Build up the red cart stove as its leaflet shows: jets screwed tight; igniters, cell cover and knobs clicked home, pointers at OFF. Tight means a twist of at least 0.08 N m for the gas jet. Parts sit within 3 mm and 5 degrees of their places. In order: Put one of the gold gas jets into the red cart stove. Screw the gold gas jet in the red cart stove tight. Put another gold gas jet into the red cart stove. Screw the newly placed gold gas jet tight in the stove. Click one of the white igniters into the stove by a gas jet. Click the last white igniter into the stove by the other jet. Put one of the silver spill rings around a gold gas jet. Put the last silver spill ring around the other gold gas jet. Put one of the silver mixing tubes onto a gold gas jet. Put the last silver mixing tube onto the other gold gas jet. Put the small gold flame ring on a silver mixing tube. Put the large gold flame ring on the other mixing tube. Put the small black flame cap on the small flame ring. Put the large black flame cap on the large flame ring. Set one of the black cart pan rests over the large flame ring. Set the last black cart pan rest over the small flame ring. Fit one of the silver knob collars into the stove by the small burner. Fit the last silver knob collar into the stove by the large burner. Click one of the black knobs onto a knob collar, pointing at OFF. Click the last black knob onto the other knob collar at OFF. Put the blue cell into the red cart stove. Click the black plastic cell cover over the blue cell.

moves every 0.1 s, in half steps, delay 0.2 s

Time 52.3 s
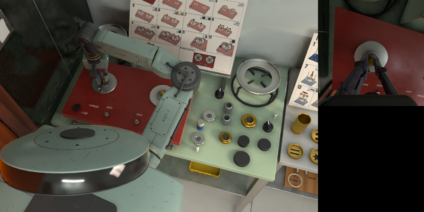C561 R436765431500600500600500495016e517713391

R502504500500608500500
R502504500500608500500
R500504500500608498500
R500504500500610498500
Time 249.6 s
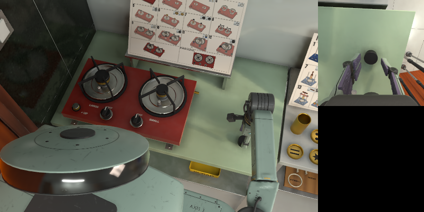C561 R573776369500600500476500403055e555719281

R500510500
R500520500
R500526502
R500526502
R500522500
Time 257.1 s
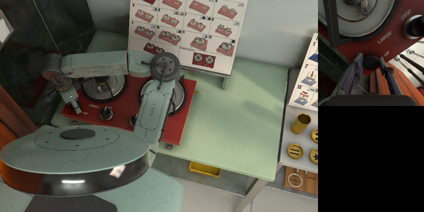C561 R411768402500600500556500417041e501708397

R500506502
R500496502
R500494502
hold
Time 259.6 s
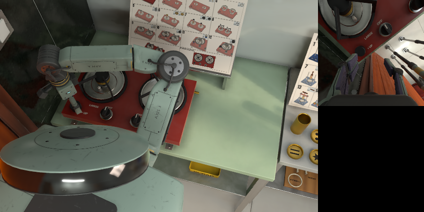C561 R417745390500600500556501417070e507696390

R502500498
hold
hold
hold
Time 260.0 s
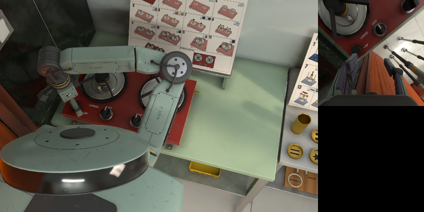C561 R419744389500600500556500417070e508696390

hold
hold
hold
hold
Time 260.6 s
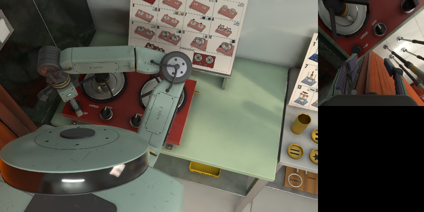C561 R419744389500600500556500417070e508696390

done
